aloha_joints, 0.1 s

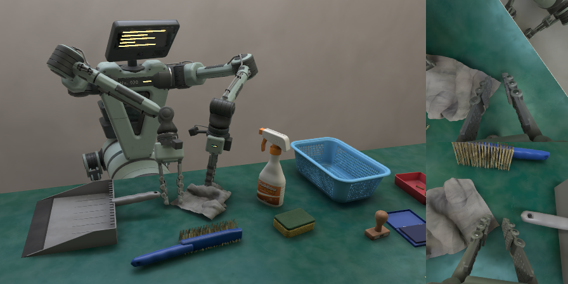R joints 117 11 -127 86 -97 57 -92, 702 -29 23, 55 -9 -83, -17 -99 0, 28. L joints 109 26 -115 74 118 -78 98, 633 118 21, -6 -10 -99, -84 54 -1, 26. Torso joints 221. Camera 1557 -295 595, -83 38 -40, 40 92 4
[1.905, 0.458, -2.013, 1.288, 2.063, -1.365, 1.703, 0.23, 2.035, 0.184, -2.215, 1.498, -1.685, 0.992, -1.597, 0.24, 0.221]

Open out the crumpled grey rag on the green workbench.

[1.894, 0.449, -2.010, 1.268, 2.070, -1.371, 1.693, 0.14, 2.027, 0.174, -2.215, 1.485, -1.687, 0.992, -1.596, 0.14, 0.221]
